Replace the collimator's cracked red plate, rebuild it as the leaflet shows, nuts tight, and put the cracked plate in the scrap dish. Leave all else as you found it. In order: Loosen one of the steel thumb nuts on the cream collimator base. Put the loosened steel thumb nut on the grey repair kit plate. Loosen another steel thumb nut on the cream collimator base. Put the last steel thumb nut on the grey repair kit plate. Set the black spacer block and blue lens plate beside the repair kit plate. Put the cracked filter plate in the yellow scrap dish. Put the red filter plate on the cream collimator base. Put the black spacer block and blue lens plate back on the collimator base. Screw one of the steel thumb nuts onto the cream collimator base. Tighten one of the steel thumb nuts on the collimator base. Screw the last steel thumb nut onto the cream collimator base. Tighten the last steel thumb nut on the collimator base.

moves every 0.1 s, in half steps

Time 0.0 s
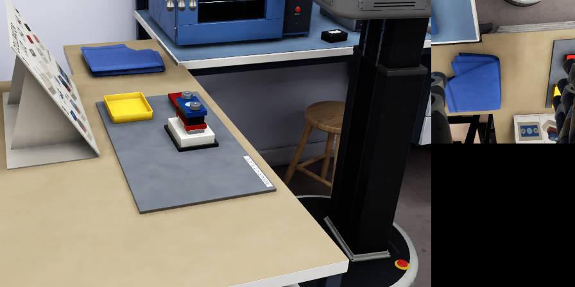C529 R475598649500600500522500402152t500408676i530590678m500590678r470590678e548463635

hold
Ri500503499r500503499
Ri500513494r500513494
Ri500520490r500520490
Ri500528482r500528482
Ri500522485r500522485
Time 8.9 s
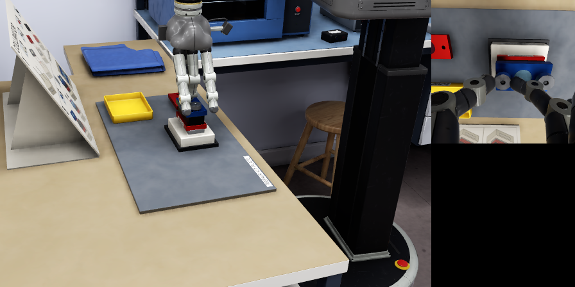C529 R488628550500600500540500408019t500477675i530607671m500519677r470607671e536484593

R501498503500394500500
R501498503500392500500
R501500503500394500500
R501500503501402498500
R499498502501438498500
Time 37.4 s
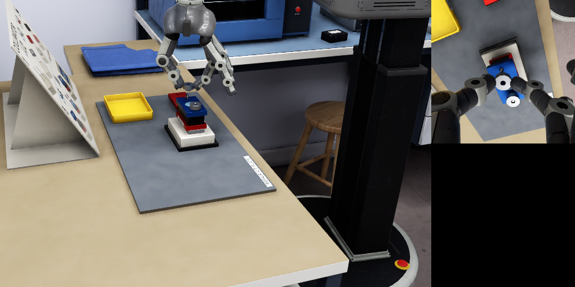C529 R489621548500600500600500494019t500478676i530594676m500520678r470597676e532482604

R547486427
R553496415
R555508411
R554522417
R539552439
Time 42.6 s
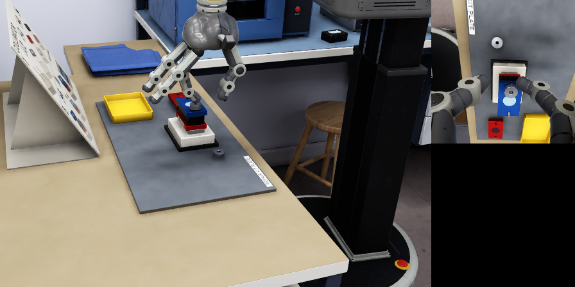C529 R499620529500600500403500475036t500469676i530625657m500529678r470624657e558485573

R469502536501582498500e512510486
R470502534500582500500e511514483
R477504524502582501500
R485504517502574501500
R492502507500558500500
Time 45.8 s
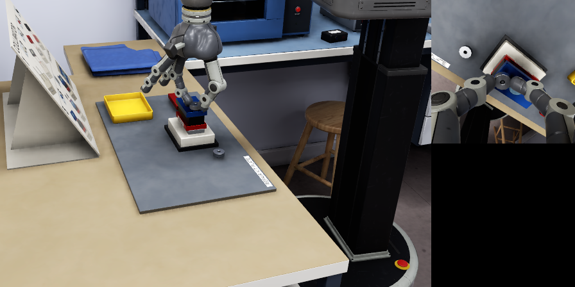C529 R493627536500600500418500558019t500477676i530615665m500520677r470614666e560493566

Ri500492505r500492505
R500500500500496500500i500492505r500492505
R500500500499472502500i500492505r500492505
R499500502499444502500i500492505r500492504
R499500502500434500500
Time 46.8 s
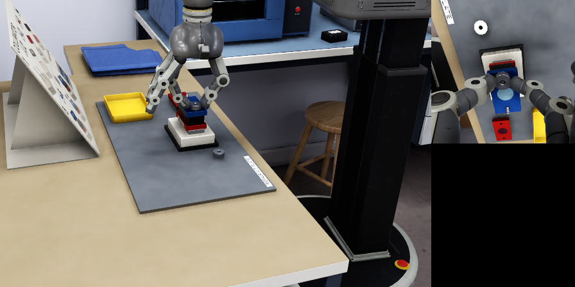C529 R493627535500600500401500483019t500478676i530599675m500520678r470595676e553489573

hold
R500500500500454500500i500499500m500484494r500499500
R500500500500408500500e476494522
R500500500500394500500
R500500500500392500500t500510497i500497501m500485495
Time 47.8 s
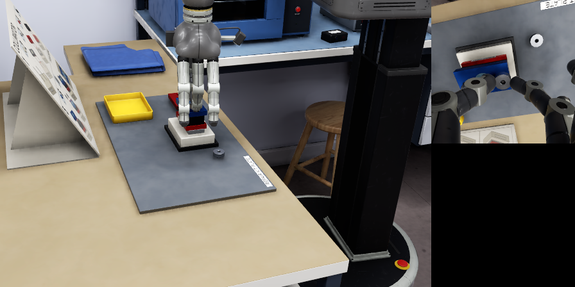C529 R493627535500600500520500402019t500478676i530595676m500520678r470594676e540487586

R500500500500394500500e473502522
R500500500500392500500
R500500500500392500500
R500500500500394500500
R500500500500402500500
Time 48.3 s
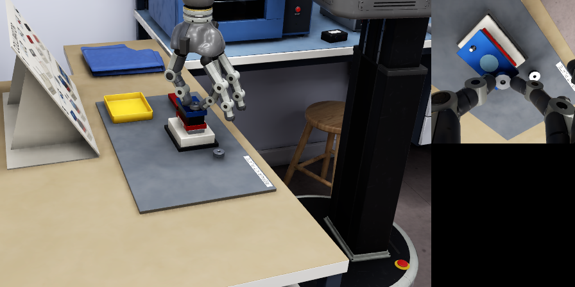C529 R493627535500600500595500468019t500478676i530595676m500520678r470594676e532487593

R500500500500440500500
R500500500500480500500t500507497m500490496
Rt500502499m500496499
R500498500500508500500t500499500m500501500
R500498500500546500500t500498500m500502500
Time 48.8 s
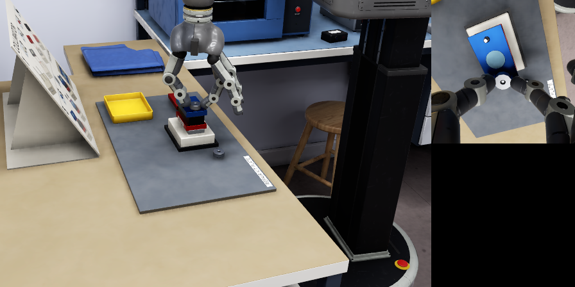C529 R493627536500600500600500492021t500477676i530595676m500521678r470594676e530488595

R500496500500588500500t500497500m500503500
R500496500500606500500t500495500m500504500e532492471
R500498500500608500500t500496500
R500500500500608500500i500514493r500515492
R500500500500608500500i500520489r500520489
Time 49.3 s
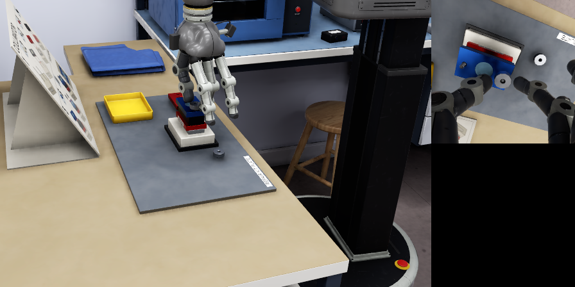C529 R493626535500600500551500414029t500472676i530597675m500525678r470596675e538486588

R500500500500608500500i500522486r500522486
R500500500500608500500i500516489r500517488
R499500502500608500500i500512491r500512491e533502469
R499500502500606500500r500508494
R500500500500606500500i500503497
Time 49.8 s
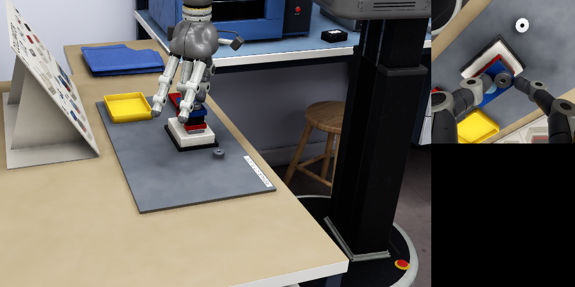C529 R493626535500600500451500413030t500472676i530623658m500525678r470623658e546487580

R500500500500606500500r500501499
R501500503500608500500i500501499
R501500503500608500500i500504496
R500500500500606500500i500503497e537512465
R500500500500606500500i500504496
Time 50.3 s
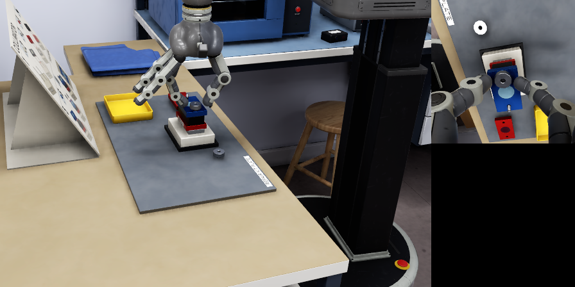C529 R493626536500600500400500499030t500472676i530622660m500525678r470624657e555489572

R500500500500606500500i500505496
R499500502500606500500i500505496
R502500501500608500500
R502500501502608501500i500500499
R502500501502606501500
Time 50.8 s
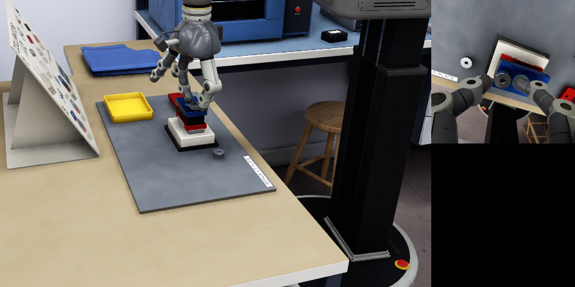C529 R493626536500600500449500586030t500472676i530624658m500525678r470624657e564494563

R500500500500606500500i500502498
R500500500500606500500e539534466
R500500500502606501500
R501502498502606501500
R500502500500606500500
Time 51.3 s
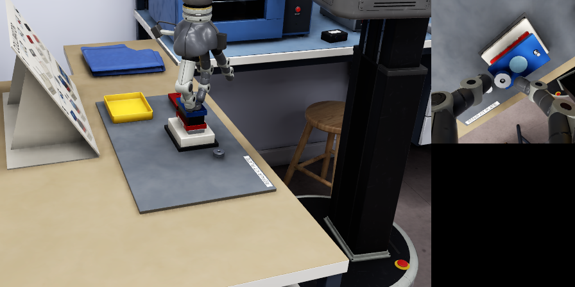C529 R493626535500600500548499588030t500472676i530623659m500525678r470624657e574504554

R499502502499606502500
R499502502500600500500t500504500i500502498m500496500
R502504501500562500500t500505500m500495500
R500504500m500495500
Rt500505500i500502498m500495500
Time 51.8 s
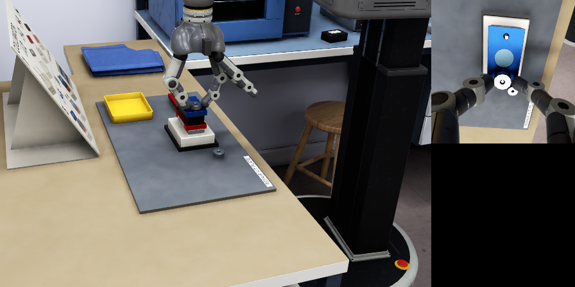C529 R493627535500600500593500537023t500475676i530622659m500522678r470624657e580512549

Rt500502499m500497499
Rt500505498i500499500m500492497r500496503
R500500500500500500500t500508497i500496503m500487495r500493506
R499500502500492500500i500493506m500487495r500493506
R499500502500454500500t500509497i500494505m500487495r500492506
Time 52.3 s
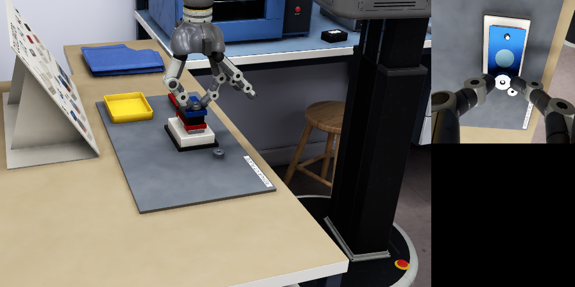C529 R493627536500600500592500539019t500477675i530615665m500520678r470619662e579511549

R499500502500414500500t500508498i500495503r500492506
R499498502500394500500i500495503m500488496r500492506
R499498502500392500500i500497502r500492505
R500500500500392500500m500489496r500492505e472466526
R500500500500392500500i500503498r500492505
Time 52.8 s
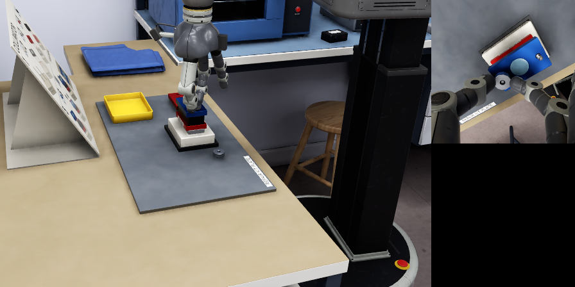C529 R493627536500600500521500598019t500477676i530605672m500519678r470607670e571501556

R499500502500392500500r500492505
R499500502500392500500
R500500500500394500500
R500500500500394500500
R500500500500392500500
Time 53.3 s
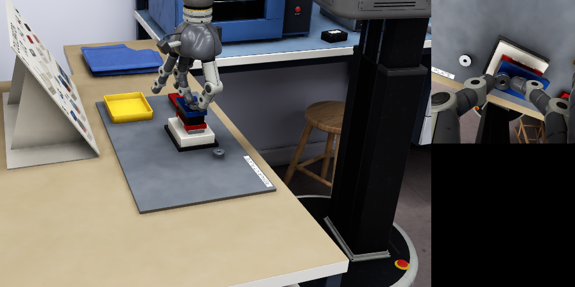C529 R493627536500600500426500567019t500477676i530604673m500520678r470599675e561493565

R500500500501392498500
R500498500501394498500
R500500500500394500500
R500500500500392500500e471488528
R500500500500392500500
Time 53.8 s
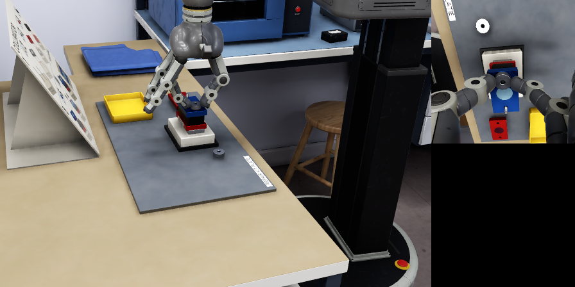C529 R493627535500600500405500470019t500477676i530604673m500520678r470599675e552488574

R500500500500394500500
R500500500500394500500
R500500500500392500500
R500500500501392498500
R500500500501394498500e472500526
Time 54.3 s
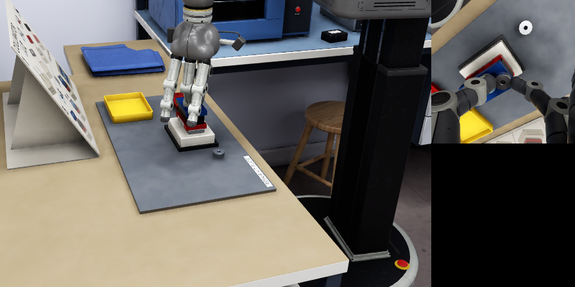C529 R493627535500600500479500402019t500477676i530604673m500520678r470599675e543487582

R502500501498394499500
R502500501498392499500
R500500500500392500500
R500500500500392500500
R502500501500394500500e477504524
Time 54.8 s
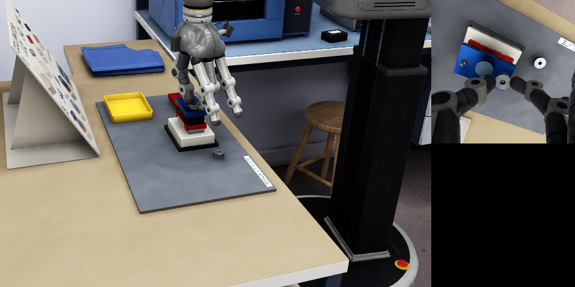C529 R493627535500600500574500432019t500477676i530604673m500520678r470599675e535487590

R499500502500394500500
R499500502500400500500
R500500500500440500500
R500500500500480500500t500505498i500503498m500492498
R500498500t500502499i500501499m500497499
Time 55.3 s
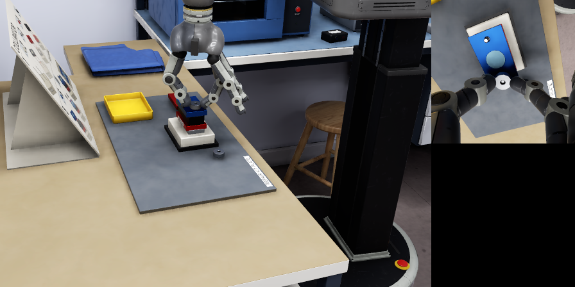C529 R493627535500600500600500495019t500478676i530604673m500520678r470599675e530488595

R500498500500510500500t500499500i500501500m500501500
R500498500500548500500t500498500i500501500m500502500
R500496500500588500500t500497500m500503500
R500498500500606500500t500496500m500503500
R500500500500608500500i500501499r500502499
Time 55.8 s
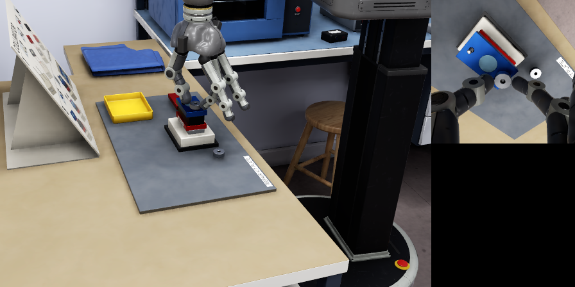C529 R493626535500600500582500442025t500474676i530604673m500523678r470599675e534487591

R500500500500608500500i500509494m500502500r500511493e531494469
R500498500500608500500i500515489r500514491
R500500500500606500500t500499500i500514490m500501500r500514491
R499500502500606500500i500508494m500501500r500515489
R499500502500608500500i500512490r500512490
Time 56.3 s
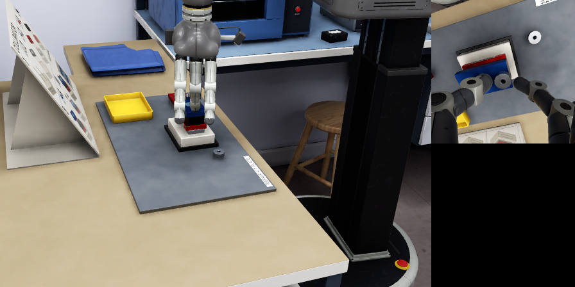C529 R493626535500600500491500400030t500472676i530614666m500525678r470615665e542486584

R500500500500608500500
R502500501500606500500r500505496e536506467
R500500500500606500500
R500500500500606500500i500503497r500501499
R500500500500608500500
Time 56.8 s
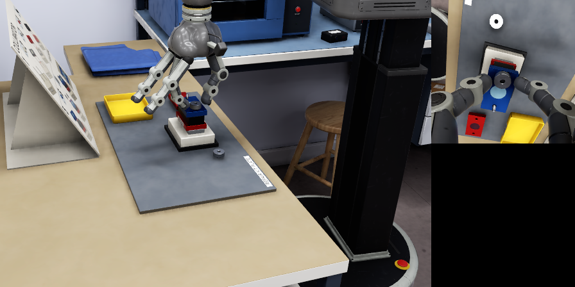C529 R493626535500600500409500458030t500472676i530623659m500526678r470625657e551488575

R501500503500608500500
R502500501502606501500i500503497
R500500500502606501500i500504496r500503497
R500500500500606500500r500503497
R499500502500608500500r500503497
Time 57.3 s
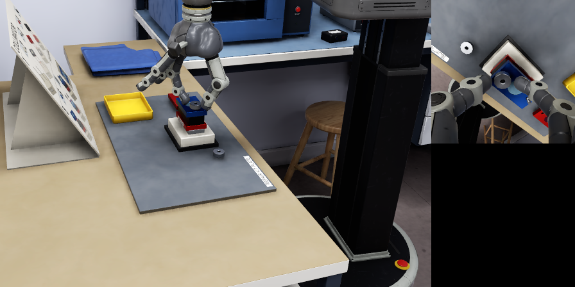C529 R493626536501600500418500558031t500472676i530622659m500526678r470619662e560492567

R499500502500606500500r500503497e540524464
R503500499499606502500r500506494
R503500499502606501500
R500500500500606500500
R499502502500606500500
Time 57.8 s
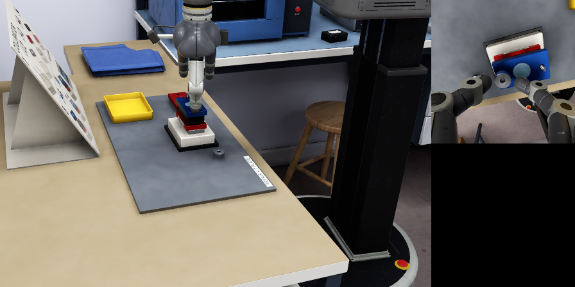C529 R493626536500600500508500600031t500472676i530622659m500526678r470619662e570499557

R501502503500608500500
R500502500502608501500
R501502498502606501500
R501502498500598500500t500504500i500503497m500496500
R500502500500560500500t500505500m500495500
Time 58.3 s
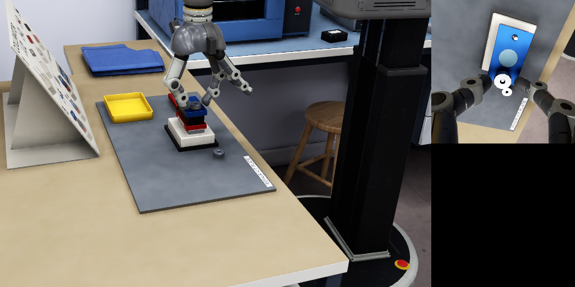C529 R493627535500600500589500545030t500472676i530622659m500525678r470619662e579510550

R499504502500520500500t500505500m500495500
Rt500505500i500503497m500495500
Rt500502499m500497499
Rt500504498i500501499m500492497r500503497
Rt500507497i500496503m500488495r500498501
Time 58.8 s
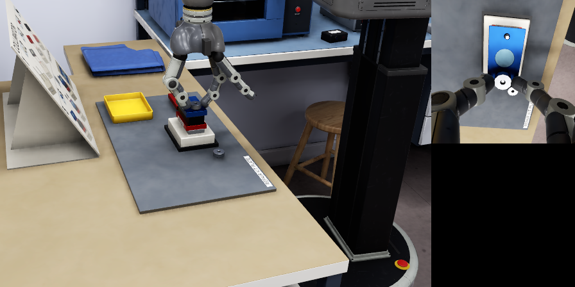C529 R493627535500600500593500537022t500476676i530621661m500521678r470619662e579512549

Ri500493506r500495504
Rt500508498i500492506r500495504
R499500502500476500500i500495504r500496503
R499500502500432500500i500496503
R499498502500400500500i500496503r500498501e476464522
